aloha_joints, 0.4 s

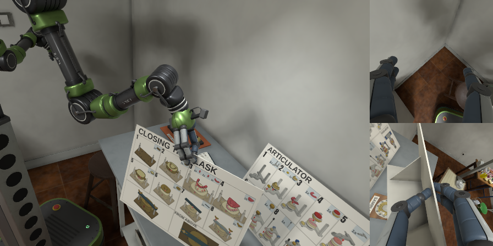R joints 88 16 112 10 -94 84, 50 -789 355, -48 -55 -68, -86 18 47, 0, tips 0 -7 144, 12 8 146, -12 7 146. L joints 30 10 90 45 -81 58, 610 415 183, 57 20 -80, 21 -97 -9, 126, tips 0 75 145, 12 -74 147, -12 -74 147. Torso joints 829. Base. Camera -471 -998 849, 75 35 -56, 47 -88 9
[0.518, 0.170, 1.569, 0.784, -1.422, 1.009, 1.00, 0.000, 0.075, 0.145, 0.012, -0.074, 0.147, -0.012, -0.074, 0.147, 1.535, 0.274, 1.958, 0.168, -1.646, 1.470, 0.00, 0.000, -0.007, 0.144, 0.012, 0.008, 0.146, -0.012, 0.007, 0.146, 0.829, 0.000, 0.000, 0.000]

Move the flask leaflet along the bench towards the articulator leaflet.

[0.518, 0.170, 1.568, 0.783, -1.421, 1.009, 1.00, 0.000, 0.075, 0.145, 0.012, -0.074, 0.147, -0.012, -0.074, 0.147, 1.669, 0.466, 1.659, 0.282, -1.575, 1.285, 0.00, 0.000, 0.011, 0.135, 0.012, -0.011, 0.137, -0.012, -0.011, 0.136, 0.829, 0.000, 0.000, 0.000]
